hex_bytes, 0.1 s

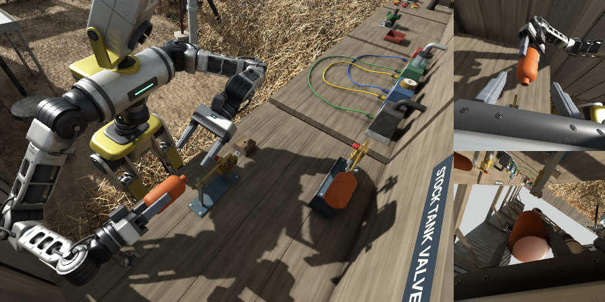R -129 525 280, 64 0 77, -54 71 45, 55. L -54 454 375, -54 53 -66, -77 0 63, 79. Base. Camera 731, 6 76 65, 100 -8 0

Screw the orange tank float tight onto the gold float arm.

8D287E7E080080080085D80080080080080080048A800800800
